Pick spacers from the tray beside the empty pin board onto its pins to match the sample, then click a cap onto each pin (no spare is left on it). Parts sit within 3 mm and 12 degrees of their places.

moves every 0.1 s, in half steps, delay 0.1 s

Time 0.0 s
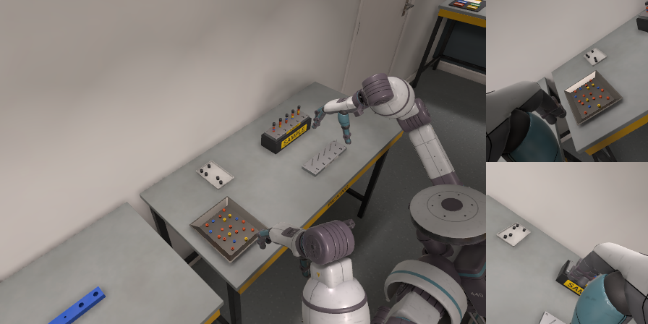C544 R581702499500600500428500570119t521487652i530630654m506630655e675714538 L527714375500600499572499431119t521514652i530370654m506370654e562746287

hold
Ri499500500m500498500
Ri497500500m500476498
Ri494500500m501446482
Ri493500499m502433454
Rm502451448
Rm502479463
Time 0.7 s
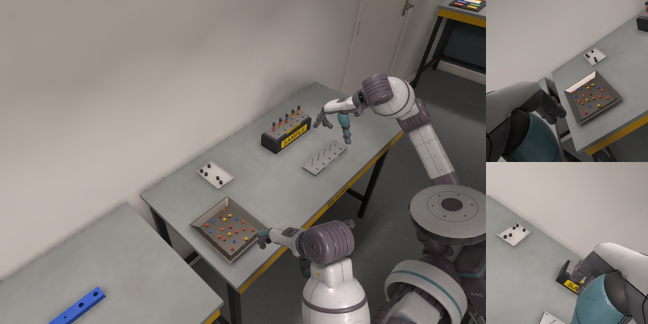C544 R581702499500600500428500570089t521486652i523627654m507565623e675714538 L527714375500600499572499431119t521514652i530370654m506370654e562746287

hold
Rm501498492
Rm500500494
R500498500 L500498500
R500492500e500494498 L500492500e504492498
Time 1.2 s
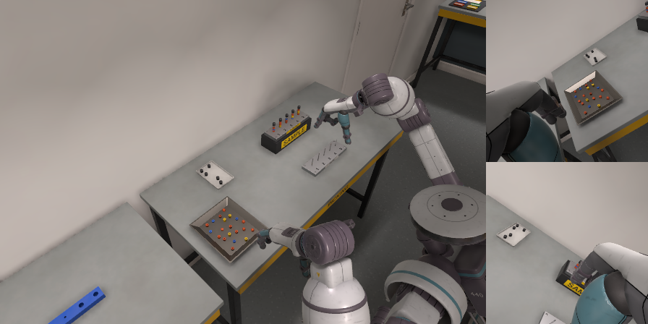C544 R581702499500600500428500570083t521486652i522625654m509554594e675714538 L527714375500600499572499431119t521514652i530370654m506370654e562746287

R502486498e500488498 L502486498e505482495
R504478498e502480496 L504478498e509476493
R502472498e504474496 L504472498e509468493
R502466498e503468494 L502468500e511460491
R502458498e503462494 L500462500e513452490
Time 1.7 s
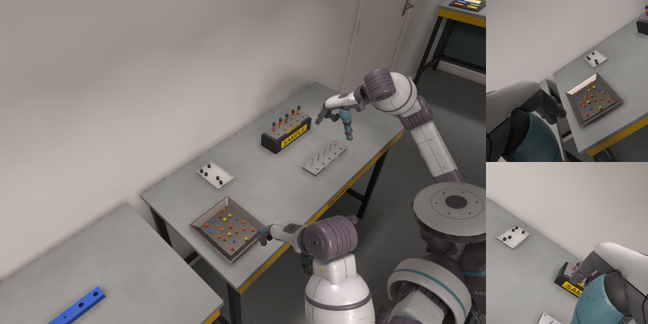C544 R582697499500600500428500570083t521486652i522625654m508555593e676710537 L528709375500600499572499430119t521514652i530370654m506370654e564741286

R502454500e503460492 L500454498e513448490
R502448500e501458490 L502448498e515442490
R500448498e499458488 L502446500e517438490
R500452498502500502500e501460490 L500450500502500502500e517442490
R500458500e501462492 L500458500e513452490
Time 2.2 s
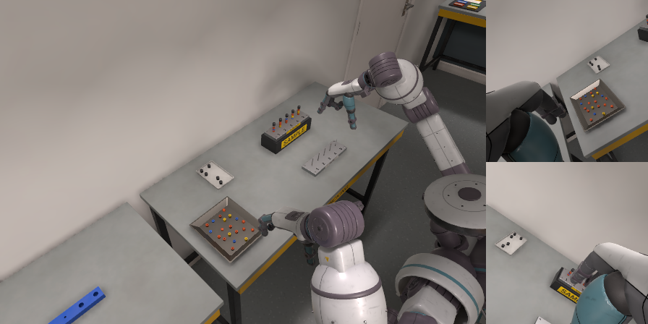C544 R582683498499600500428500570083t521486652i522625654m508555593e676699535 L528694375500600499572499430119t521514652i530370654m506370654e568725283

R500464500e504466496 L500464498e509456491
R500460500e503462494 L500460500e511450491
R500456500e503460492 L500456500e511446493
R502458500e501462494 L502458500e511450493
R502460500e501464494 L500460500e509452493
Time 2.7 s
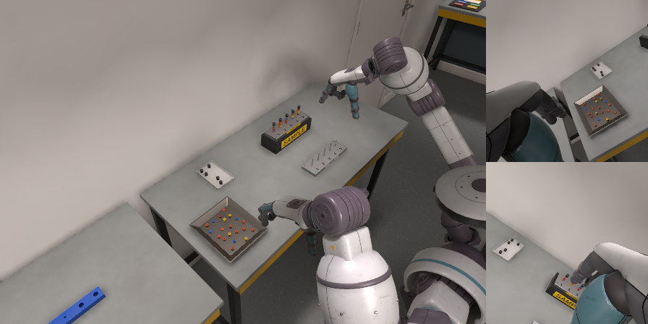C544 R582672498499600501428499570083t521486652i522625654m508555593e677688533 L528684375500600500572500430119t521514652i530370654m506370654e571711281

R500462500e503464494 L498462500e509452493
R498462500e503464494 L498462500e509452493
R498458500e501462492 L500460500e511450493
R500458500e501462492 L502458500e511450493
R500460500e501464494 L502460500e509452495
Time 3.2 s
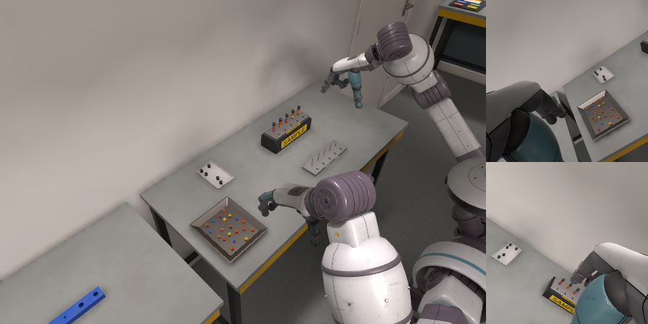C544 R582660498499600501428499569083t521486652i522625654m508555593e677678531 L528672374500600500572500430119t521514652i530370654m506370654e574698279

R500462500e501464494 L500462502e507454495
R498464500e501464494 L498462502e507454495
R498462500e501464494 L498462500e509452495
R500462500e501464494 L500462500e509452495
R500462500e502464496 L500460500e507454495
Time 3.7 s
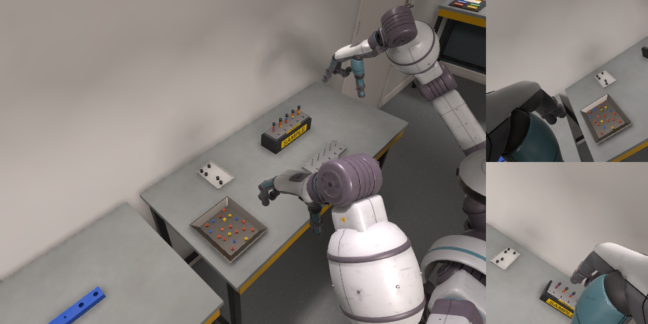C544 R582650498499600501428499570083t521486652i522625654m508555593e677668529 L528662375500600500572500430119t521514652i530370654m506370654e577684277

R500458502e501462494 L500456500e508450497
R500458502e501462494 L500458500e508452497
R500458500e501462492 L500458500e510450497
R500458500e501462492 L498460500e510452497
R500460500e501464494 L500460500e508454497
